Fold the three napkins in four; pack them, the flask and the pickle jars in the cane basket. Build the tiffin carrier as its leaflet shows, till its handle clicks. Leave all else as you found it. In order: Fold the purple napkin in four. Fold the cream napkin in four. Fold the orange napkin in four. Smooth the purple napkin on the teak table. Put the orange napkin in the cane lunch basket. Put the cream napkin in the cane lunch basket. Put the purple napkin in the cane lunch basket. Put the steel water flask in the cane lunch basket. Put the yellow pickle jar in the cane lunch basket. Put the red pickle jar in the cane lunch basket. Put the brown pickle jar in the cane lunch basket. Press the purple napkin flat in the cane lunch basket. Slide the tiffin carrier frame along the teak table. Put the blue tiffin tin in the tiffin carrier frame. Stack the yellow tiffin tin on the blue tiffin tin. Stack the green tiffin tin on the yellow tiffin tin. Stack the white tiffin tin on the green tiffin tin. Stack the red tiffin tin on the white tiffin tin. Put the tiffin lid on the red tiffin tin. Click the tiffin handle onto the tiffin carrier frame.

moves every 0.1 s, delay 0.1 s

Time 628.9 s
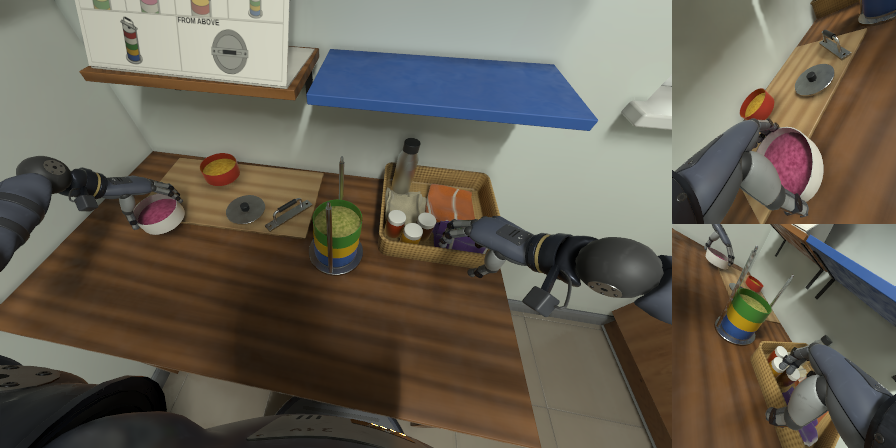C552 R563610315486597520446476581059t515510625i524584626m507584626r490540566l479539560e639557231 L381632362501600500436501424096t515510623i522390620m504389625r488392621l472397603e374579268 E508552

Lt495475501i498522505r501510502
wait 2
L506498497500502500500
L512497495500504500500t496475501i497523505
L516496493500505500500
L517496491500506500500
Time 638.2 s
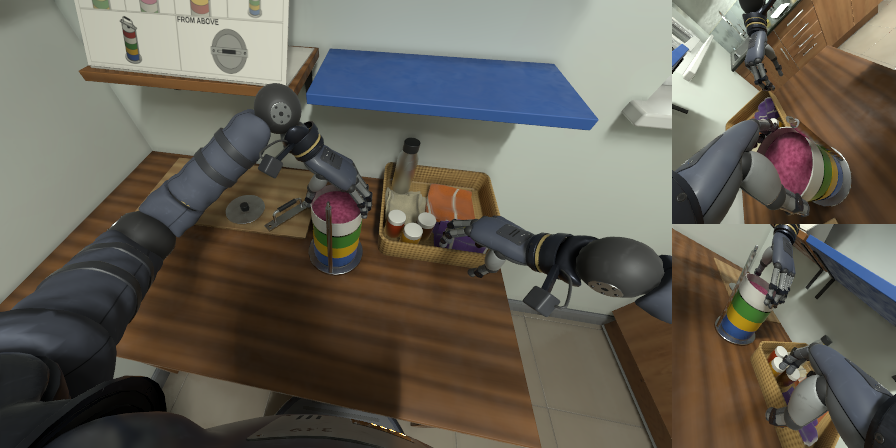C552 R563610315486597520446476581059t515510625i524584626m507584626r490540566l479539560e639557231 L500602340495600504402494520096t516510623i521390620m504389625r488393621l472397603e420588310 E508552

L500502499
L500502499
L500502500500501500500
L500503500
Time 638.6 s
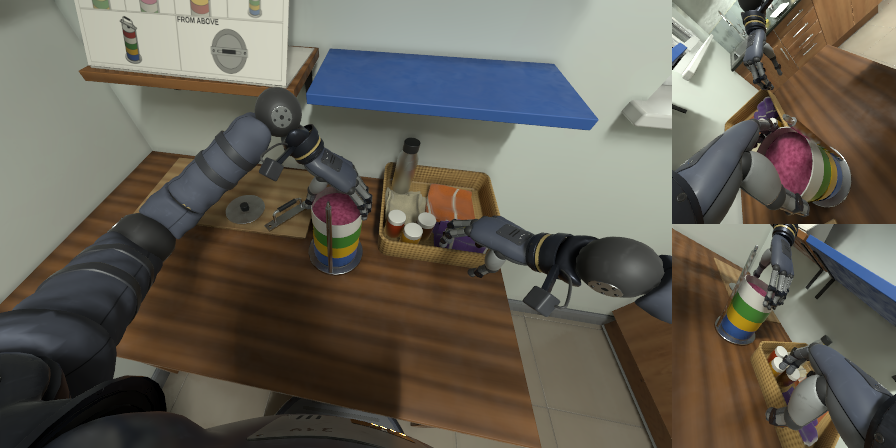C552 R563610316486597520446476581059t515510625i524584626m507584626r490540566l479539560e639557231 L501603340495600504402494520096t516510623i521389620m504389625r488393621l472397603e420589310 E508552

L500504500
L500499500500500500500
hold
hold
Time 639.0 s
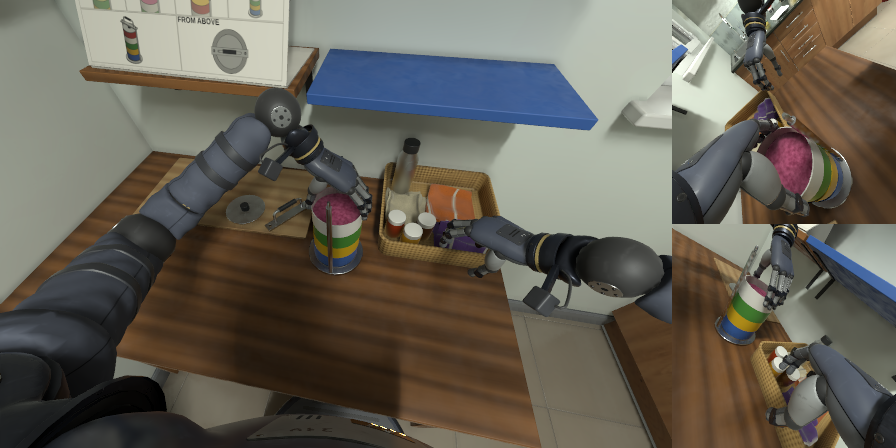C552 R563610315486597520446476581059t515510625i524584626m507584626r490540566l479539560e639557231 L501603340496600504402495520096t516510623i521390620m504389625r488393621l472397603e420589310 E508552

hold
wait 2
Lt495474501i498523505m502523502r502509502
L499500500500500501500t498488502i499511504m501511502r501504501
Lt500501500i499500500m500499500r500499500
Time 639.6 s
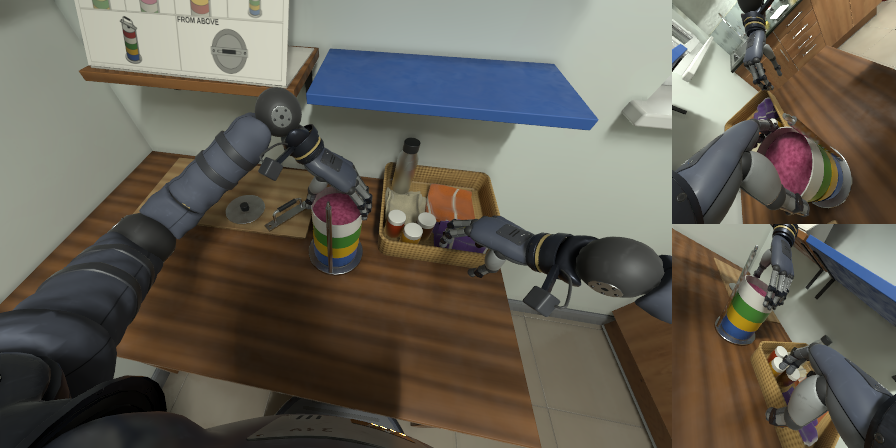C552 R563610315486597520446476581059t515510625i524584626m507584626r490540566l479539560e639557231 L500603340495600504402494520096t516510623i521389620m504389625r488392621l472397603e420589310 E508552

Lt500502500i500499499m500498499r500498499l500499499
Lt500502500i500498498m500497498r500497498l500497498
Lt500501499i500496497m500496497r500496497l500496497
Lt500506497i500490493m500494495r500492495l500493495
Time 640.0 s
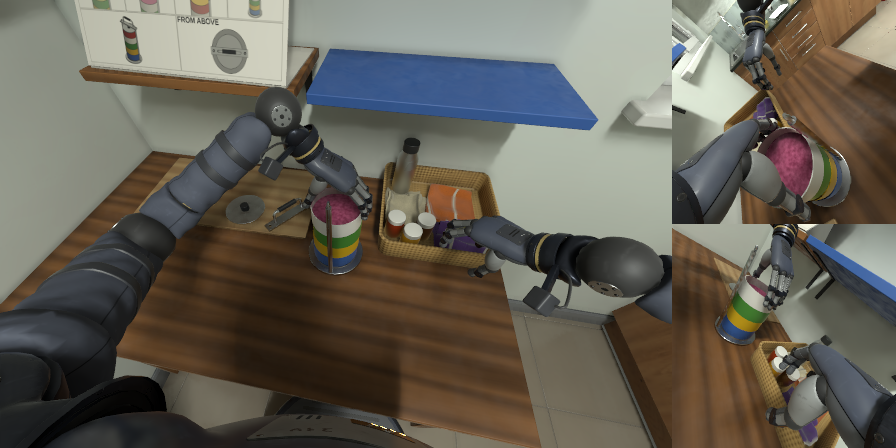C552 R563610316486597520446476581059t515510625i524584626m507584626r490540566l479539560e639557231 L500603340495600504402494520096t516514622i521387618m504385623r488389620l472397603e420589310 E508552

Lt499510494i500491495m500497497r500495497
Lt499508496i500495498m500500499l500494496
Lt499503498i500501502
Lt500499500i500505504
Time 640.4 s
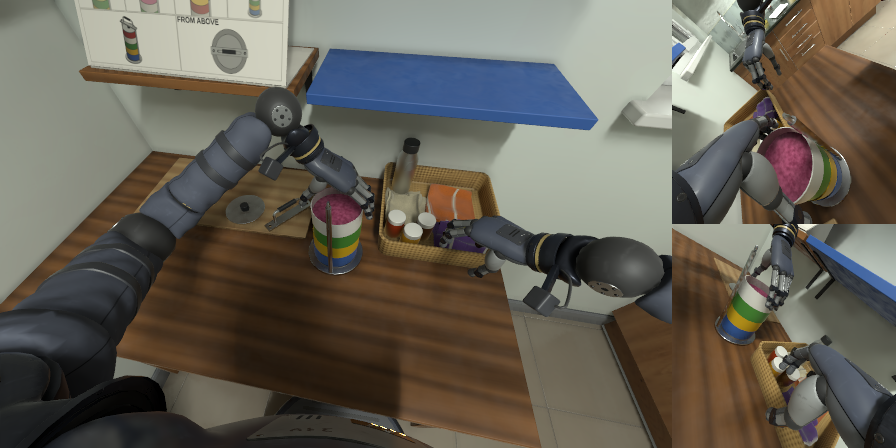C552 R563610316486597520446476581059t515510625i524584626m507584626r490540566l479539560e639557231 L500603340494600504402494520096t515522618i521379614m504383620r487384616l473392599e420589310 E508552

Lt500499500i500506504m500501500l499496497
Li500503502m500499499r500498498l499495496
Lt500505497i500498498m500496496r500495496l500495495
Lt498505497l500495496
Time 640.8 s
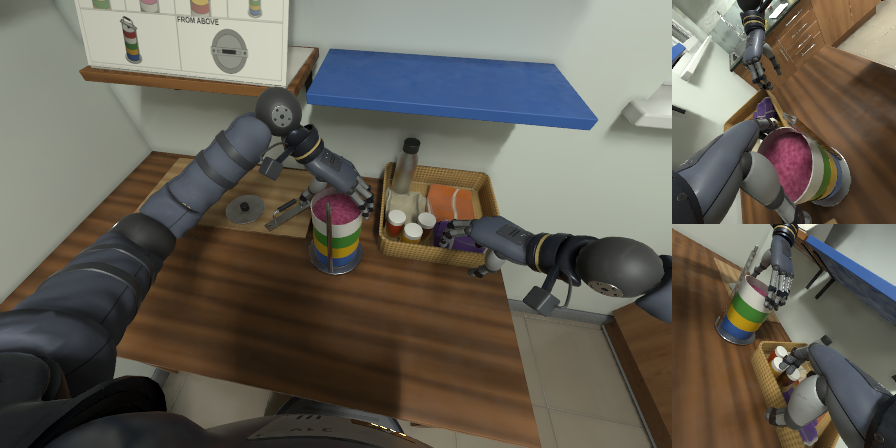C552 R563610315486597520446476581059t515510625i524584626m507584626r490540566l479539560e639557231 L500603340494600504402494520096t515522618i521383617m504382619r487382615l472388596e420589310 E508552

Ll500495496
Lt500501498l499496496
hold
L500499499
L500493499t500502499
